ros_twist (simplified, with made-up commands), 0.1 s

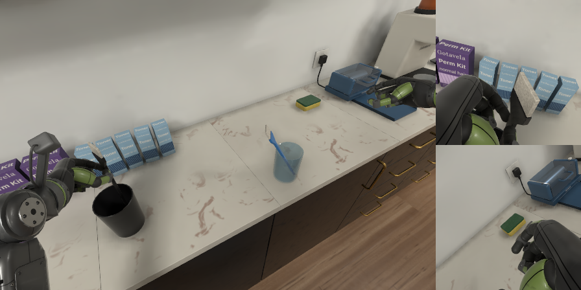R 488 -364 230, 67 56 -50, 59 -80 -10, 33, tips 15 14 109, 15 80 111, 6 44 74, -10 40 66, -21 39 59. L 607 338 206, 32 -66 -68, -90 -45 0, 0, tips 18 -35 106, 19 -56 108, 6 -44 66, -10 -42 59, -21 -41 53. Camera 193 231 559, 68 -29 -67, -45 -89 -7

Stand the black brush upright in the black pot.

right_twist: {linear: {x: 0.000, y: 0.000, z: 0.000}, angular: {x: 0.00, y: 0.00, z: 0.00}}
right_gripper: {position: 0.033}
right_thumb: {thumb_x: 0.000, thumb_y: 0.000, thumb_z: 0.000}
right_index: {index_x: 0.000, index_y: 0.000, index_z: 0.000}
right_middle: {middle_x: 0.000, middle_y: 0.000, middle_z: 0.000}
right_ring: {ring_x: 0.000, ring_y: 0.000, ring_z: 0.000}
right_little: {little_x: 0.000, little_y: 0.000, little_z: 0.000}
left_twist: {linear: {x: 0.007, y: -0.027, z: -0.140}, angular: {x: 0.15, y: 0.08, z: 0.00}}
left_gripper: {position: 0.000}
left_thumb: {thumb_x: 0.000, thumb_y: 0.000, thumb_z: 0.000}
left_index: {index_x: 0.000, index_y: 0.000, index_z: 0.000}
left_middle: {middle_x: 0.000, middle_y: 0.000, middle_z: 0.000}
left_ring: {ring_x: 0.000, ring_y: 0.000, ring_z: 0.000}
left_little: {little_x: 0.000, little_y: 0.000, little_z: 0.000}
